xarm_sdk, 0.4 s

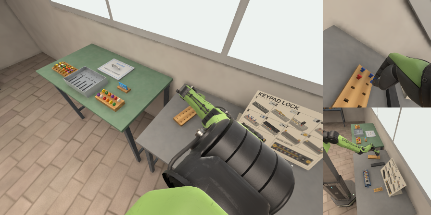R 341 -654 73, -16 -6 -98, -15 -98 8, 0, tips 15 38 124, 16 53 125, 6 45 64, -10 42 58. Base. Head -46 52. Camera 103 -54 805, 43 -45 -78, -72 -70 0
arm.set_servo_cartesian([341.4, -654.1, 73.2, 175.1, 8.7, -9.6])
arm.set_gripper_position(0)
arm.move_thumb(15.2, 38.1, 123.8)
arm.move_index(16.5, 52.9, 125.1)
arm.move_middle(6.1, 44.9, 64.4)
arm.move_ring(-10.3, 42.0, 57.6)
base.move(0.0, 0.0, 0.0)
head.move(-45.8, 51.6)

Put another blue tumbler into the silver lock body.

arm.set_servo_cartesian([341.2, -654.0, 81.4, 175.1, 8.7, -9.6])
arm.move_thumb(16.0, 44.5, 122.0)
arm.move_index(17.4, 46.7, 122.9)
arm.move_middle(6.1, 44.8, 64.2)
arm.move_ring(-10.3, 41.2, 58.0)
base.move(-0.3, 0.0, 0.0)
